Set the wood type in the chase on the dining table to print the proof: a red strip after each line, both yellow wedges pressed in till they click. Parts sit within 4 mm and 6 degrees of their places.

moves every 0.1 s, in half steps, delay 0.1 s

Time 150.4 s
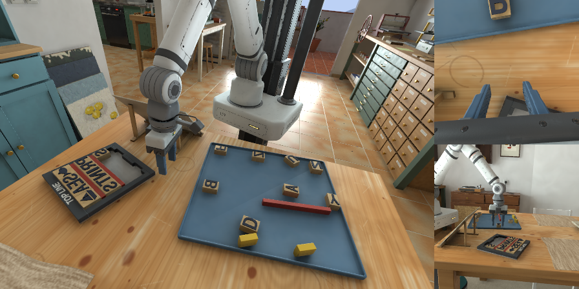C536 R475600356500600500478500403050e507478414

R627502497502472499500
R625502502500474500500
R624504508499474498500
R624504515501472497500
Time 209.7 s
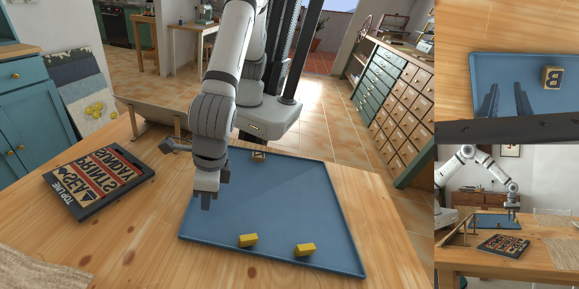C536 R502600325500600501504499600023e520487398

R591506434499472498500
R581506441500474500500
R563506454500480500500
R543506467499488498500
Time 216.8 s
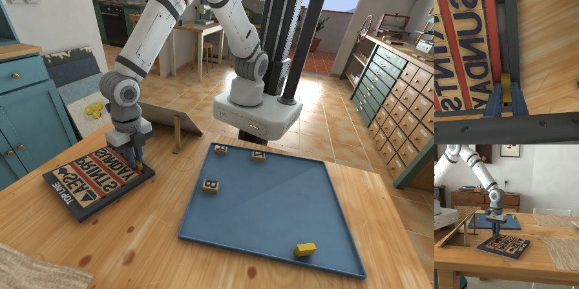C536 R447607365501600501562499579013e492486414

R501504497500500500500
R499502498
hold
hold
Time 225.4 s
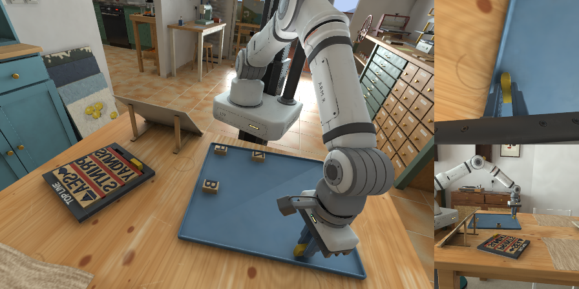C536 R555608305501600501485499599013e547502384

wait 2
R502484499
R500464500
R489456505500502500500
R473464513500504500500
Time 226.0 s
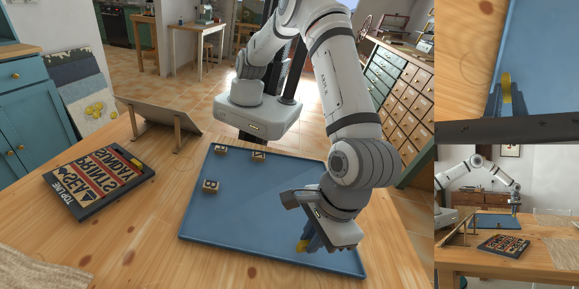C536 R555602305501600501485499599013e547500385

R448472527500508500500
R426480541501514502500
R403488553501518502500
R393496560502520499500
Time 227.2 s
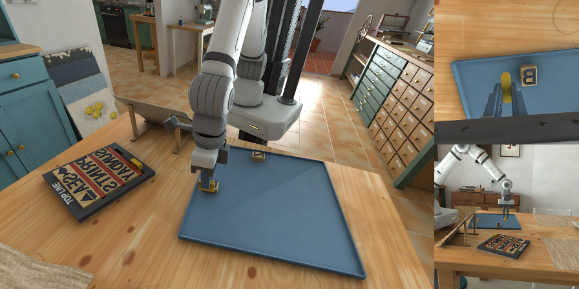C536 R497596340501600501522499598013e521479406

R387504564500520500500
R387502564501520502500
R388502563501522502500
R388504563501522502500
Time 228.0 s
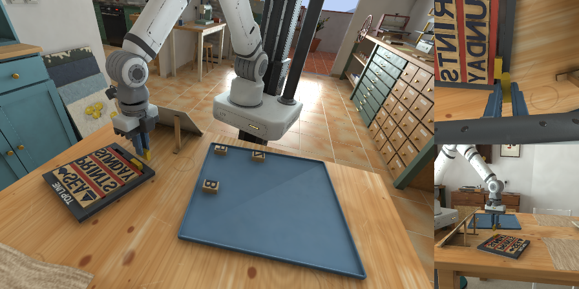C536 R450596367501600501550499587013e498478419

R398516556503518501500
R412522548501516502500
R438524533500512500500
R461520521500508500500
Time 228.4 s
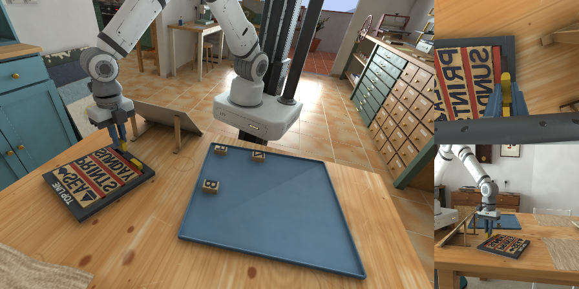C536 R431599379501600501560498580013e487483423

R482514509
hold
R501502497
hold
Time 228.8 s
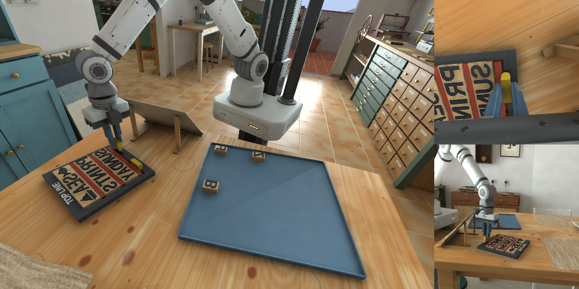C536 R427601381501600501562498579013e484485424

hold
hold
hold
R501502497
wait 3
R502514499
R503522498
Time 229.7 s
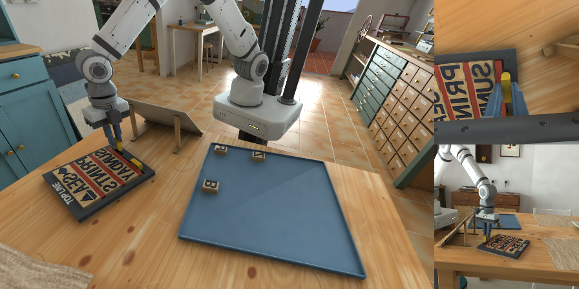C536 R427600381501600501562498579013e484485424

R502526496
R501522497
R499520498
R499520498
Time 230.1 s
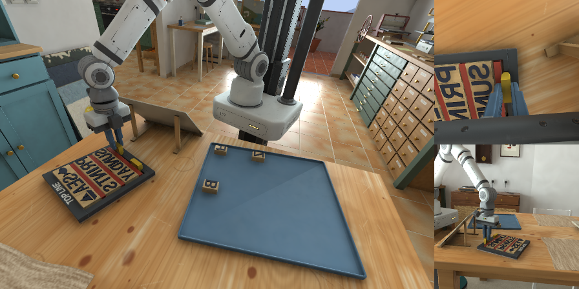C536 R428604381501600501562498579013e483486423

R498518497
R501516497
R502512499
hold
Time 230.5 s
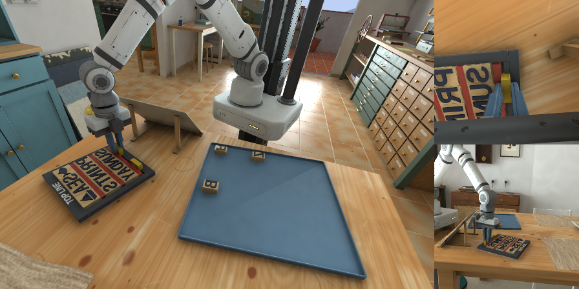C536 R427607380501600501562498579013e481488422

hold
R502504499
R502502499500500500510
R502502499500500500505
hold
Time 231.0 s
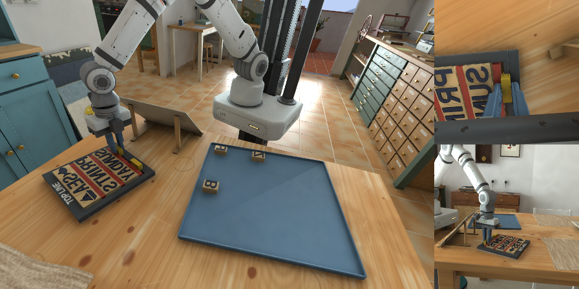C536 R427607381501600501562499579019e482488422

hold
R498500497
R501488497
R501476497
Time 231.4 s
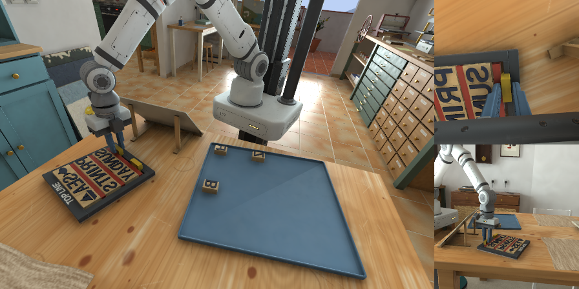C536 R427607380501600501562499579018e482488422

R501480497
R499492498500500500482
R501504497
hold
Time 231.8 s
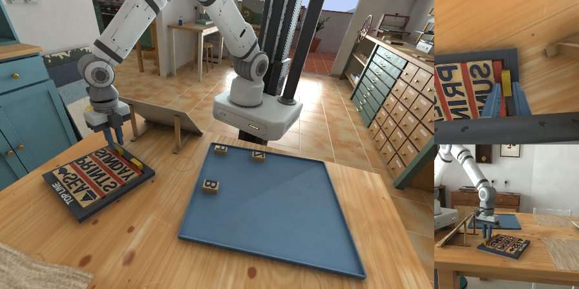C536 R427603380501600500562499579017e483486423

hold
R499506498
R499510498
R499512498
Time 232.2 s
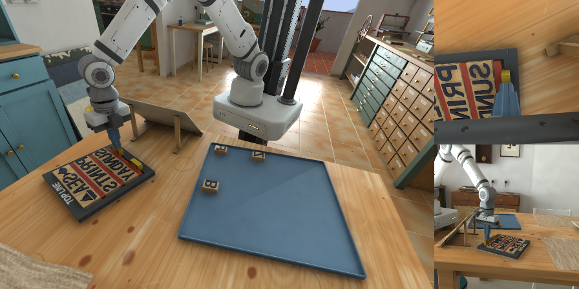C536 R428604380501600500562499579000e483486423

R500512500
R502512499
hold
R501510497
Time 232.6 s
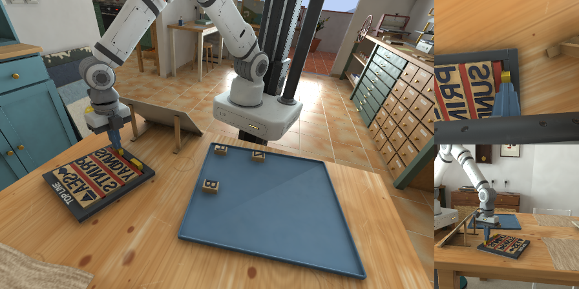C536 R427605380501600500562499579000e482486423

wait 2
R501512497
R501516497
R502518499
R502522499
R502524499502500499500
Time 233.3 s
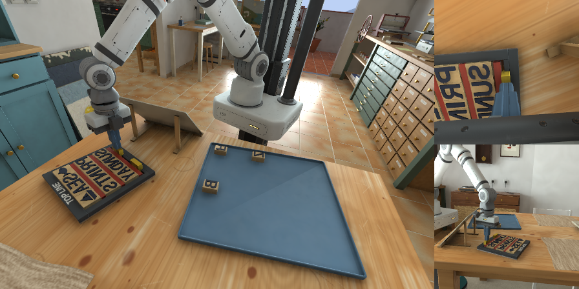C536 R427605380501600500562500579000e482487423

R502526499
hold
hold
R502516499
R502506499
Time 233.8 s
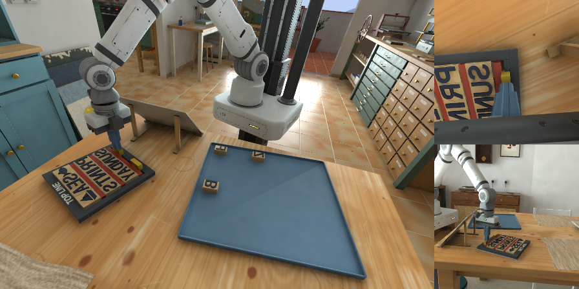C536 R427605380500600500562499579000e482487423

R502496499
R501486497
R495468492
R486454485500500500540
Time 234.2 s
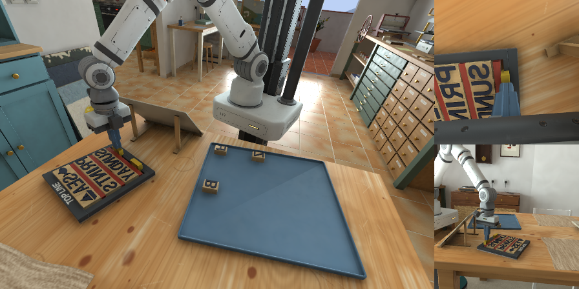C536 R428603380501600501562499579000e483486423

R474442474500500500540
R465436468500500500540
R458432461500500500540
R456434457500500500540
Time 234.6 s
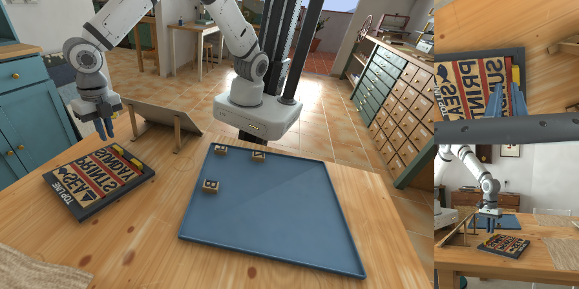C536 R423592376501600501562499579016e484485424

R456440457500500500540
R461450461500500500540
R472466471500500500540
R482480480501500502540
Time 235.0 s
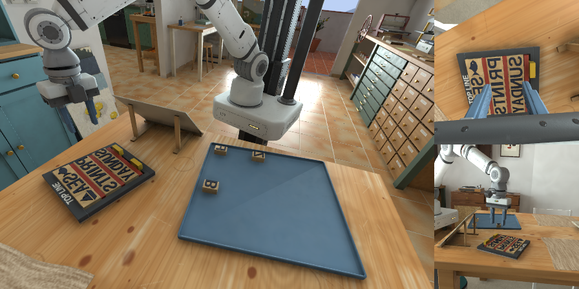C536 R414578368501600501562499579052e481488421

R491492489501500502540
R497498495500500500535
hold
hold
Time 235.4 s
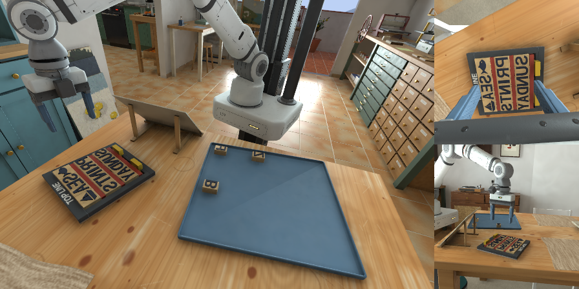C536 R411575366501600501562499579093e480490420

hold
hold
hold
hold
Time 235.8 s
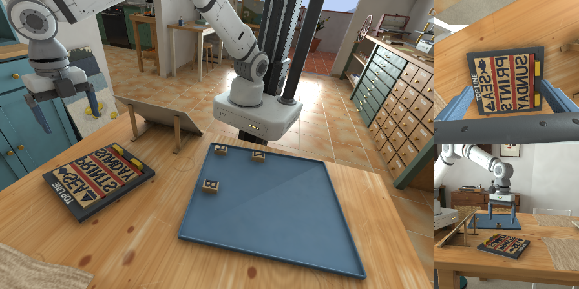C536 R411575366501600501562499579105e480490420

hold
hold
hold
hold
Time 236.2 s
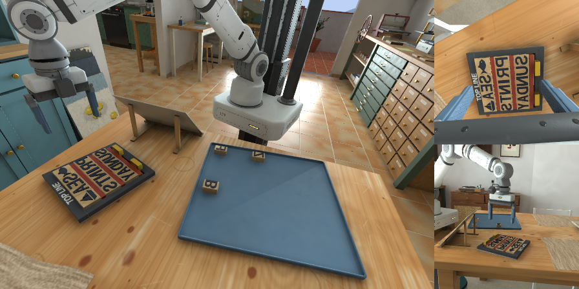C536 R411575366501600501562499579105e480490420

hold
hold
hold
hold
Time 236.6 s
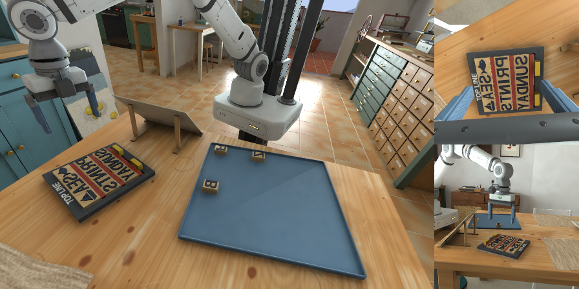C536 R411575366501600501562499579105e480490420

done
